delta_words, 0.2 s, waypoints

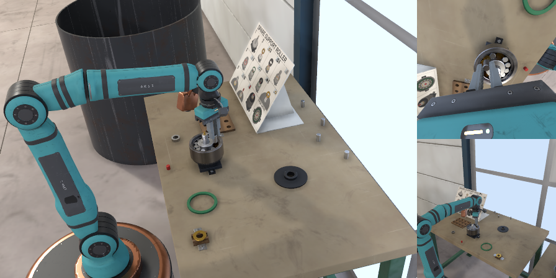R -71 932 1316, 0 100 0, -76 0 -65, 14. Base. Camera 1063, -6 59 81, 100 10 0

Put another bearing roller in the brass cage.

R down 11 close 14 B500500500
